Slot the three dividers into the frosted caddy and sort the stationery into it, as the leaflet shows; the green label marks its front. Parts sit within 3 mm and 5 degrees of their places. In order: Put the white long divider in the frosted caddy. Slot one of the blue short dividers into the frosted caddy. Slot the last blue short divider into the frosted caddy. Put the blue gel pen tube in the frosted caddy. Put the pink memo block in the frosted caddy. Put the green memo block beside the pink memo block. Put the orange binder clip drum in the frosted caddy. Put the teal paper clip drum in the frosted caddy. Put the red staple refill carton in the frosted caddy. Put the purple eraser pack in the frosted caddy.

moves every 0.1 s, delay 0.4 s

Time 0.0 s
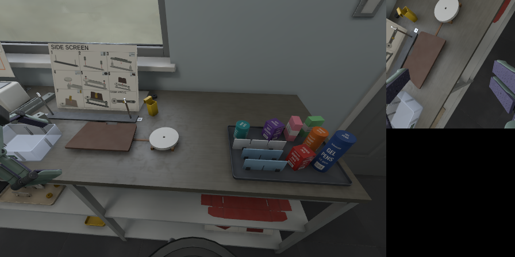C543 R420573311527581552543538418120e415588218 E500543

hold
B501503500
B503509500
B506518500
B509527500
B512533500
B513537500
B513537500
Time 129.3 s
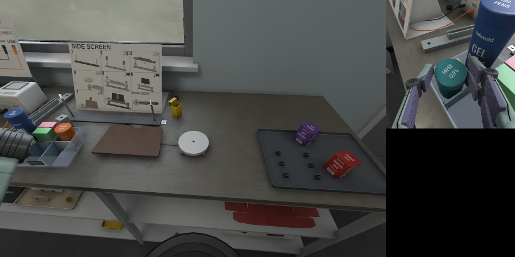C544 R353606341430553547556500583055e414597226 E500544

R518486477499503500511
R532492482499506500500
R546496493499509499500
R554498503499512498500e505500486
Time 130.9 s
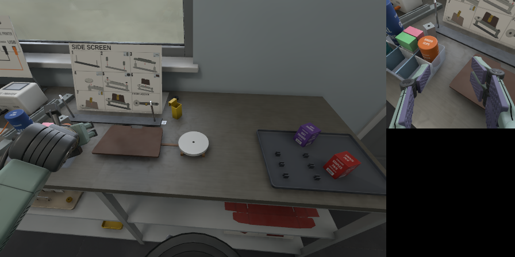C544 R416593343464558573590500544066e415591218 E500544

R556499514499515499500
R555499513499514499500
R555500513498514500500
R555499513498515500500
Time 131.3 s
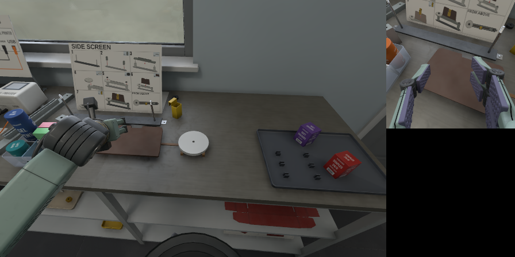C544 R440592349480560578597500524066e412587228 E500544

R557499512499515500500e498489540
R556499510499515500500e500487539
R556499507499515500500
R558499504499515499500
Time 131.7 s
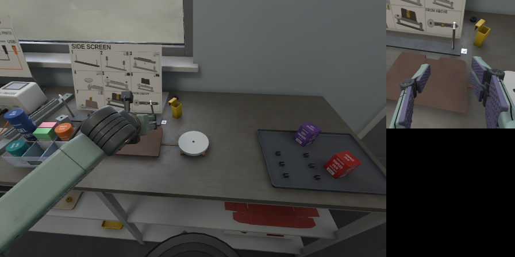C544 R460592354494562579600500507066e410584239 E500544

R558499501498515500500
R557499498498516500500
R556499495499515500500
R555499491499515500500
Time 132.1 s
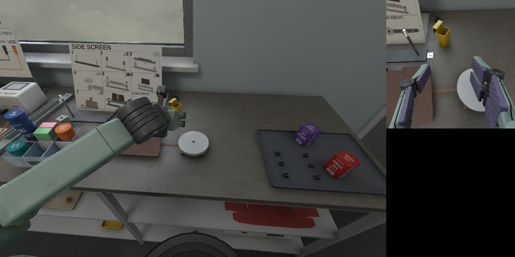C544 R487592358513563576598501483066e411578261 E500544

R556499488499515500500
R554499486499515500500
R554499484499515500500
R555499483499515501500
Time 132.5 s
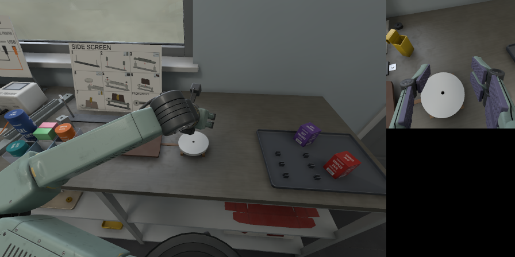C544 R509591358527565571593500464066e414575275 E500544

R555499483499515501500
R555499483498515501500e530486538
R554499483498514501500
R555499482499515501500
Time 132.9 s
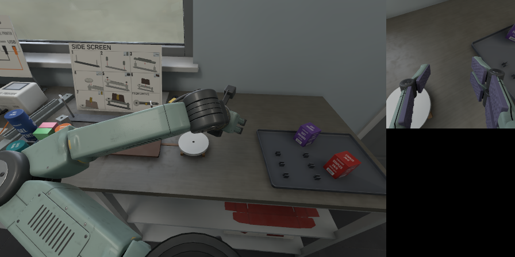C544 R532591352541566562583500445066e422571292 E500544

R553499482499515500500
R553499483499514500500
R553498483499514501500
R555499482499515501500
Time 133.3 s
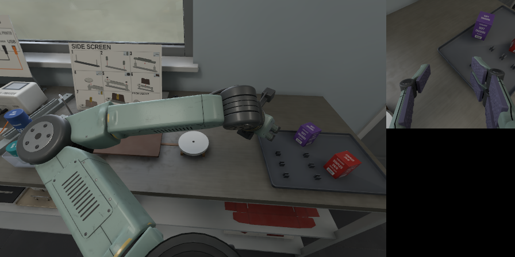C544 R555590345552569551570500429066e435564308 E500544

R553499483500515501500
R554500483500514500500
R552501485499513500500
R552505488499510500500
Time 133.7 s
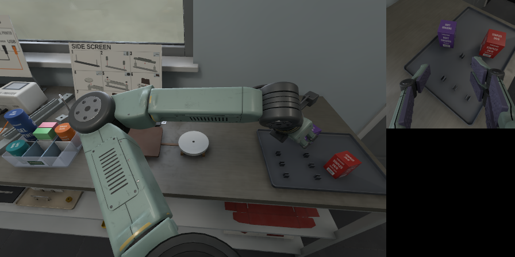C544 R578590337560570538553500415066e453561322 E500544

R548509492500507500500
R532513496501504500500
R517513499
R506509501
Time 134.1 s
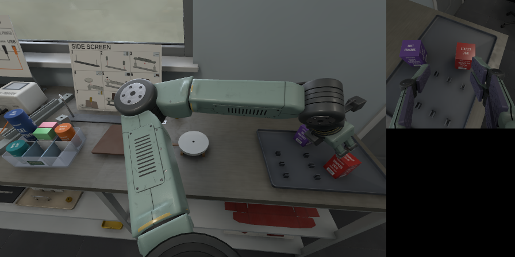C544 R601590330565572524535500406066e473559331 E500544

hold
hold
R499500500
hold
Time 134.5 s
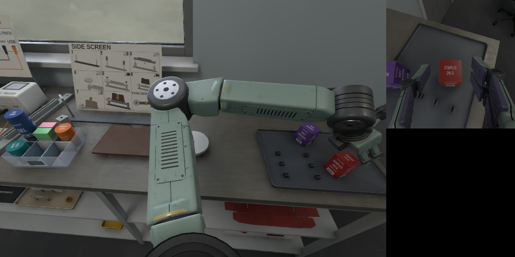C544 R616595328566572520528500404066e487560335 E500544

hold
R503505501
R507511502
R507518502
R505522501
